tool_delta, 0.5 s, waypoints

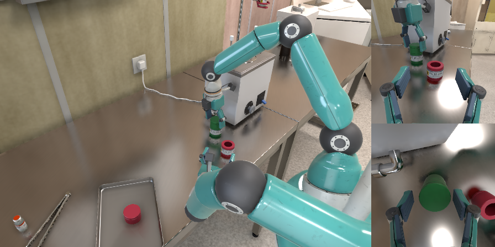R 117 644 887, 13 99 10, 60 0 -80, 68. L 112 630 674, 35 0 94, 94 0 -35, 78. Camera 710, 0 60 80, 100 0 0

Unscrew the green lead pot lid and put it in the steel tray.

R500500501499500500471 L500500500500500500500
